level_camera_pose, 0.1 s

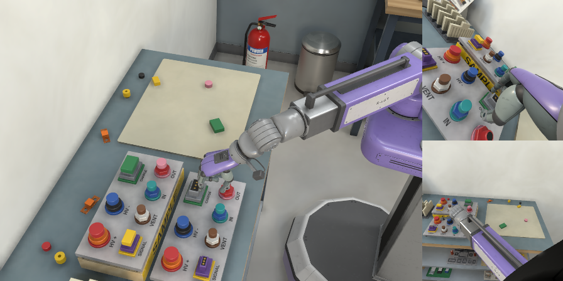R 8 972 747, -10 100 0, -99 -10 -5, 25, tips 15 16 123, 15 75 123, 7 36 87, -9 31 78, -18 32 70. Base. Camera 1086, 1 72 69, 100 -1 0
R502743437490600500401490495025t500500500i500500500m500500500r500500500l500500500 B500500500

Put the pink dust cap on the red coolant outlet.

R502742452491600500401491495022t500503499r500500499
